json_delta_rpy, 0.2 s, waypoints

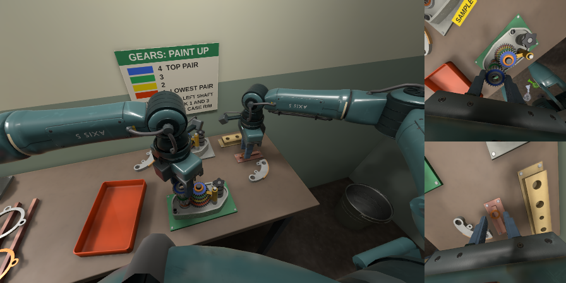R 491 -254 41, 0 0 -100, 99 -15 0, 35. L 360 -16 119, 0 0 -100, -84 -54 0, 41. Base. Camera 109 -23 496, 70 -20 -69, -27 -96 0

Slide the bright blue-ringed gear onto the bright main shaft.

{"right": {"position": {"x": 0.0, "y": 0.0, "z": -3.0}}, "left": {"position": {"x": 1.1, "y": 0.7, "z": -4.0}, "rotation": {"roll": -0.1, "pitch": -0.5, "yaw": 0.0}, "grip": 0.29}, "base": {"forward": -0.1, "left": 0.1, "turn_left": 0.0}}
